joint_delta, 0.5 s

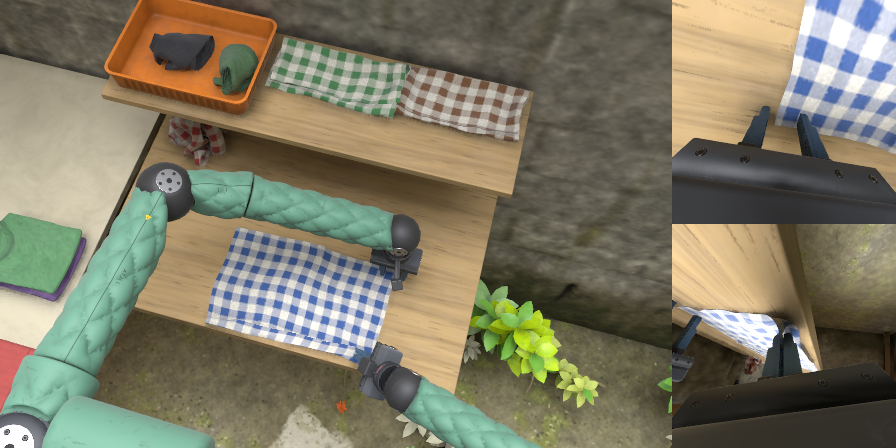R joints 72 77 -106 140 37 -31 174, 521 -226 28, 44 56 -70, -88 14 -44, 2. L joints 90 1 -109 81 91 -71 -100, 746 -246 13, 2 0 -100, 0 100 0, 39. Torso joints 652. Base. Camera -19 -317 1705, 45 12 -89, 28 -96 1

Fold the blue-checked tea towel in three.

R500500500500501500500503 L498510501509497505503480 B500500500
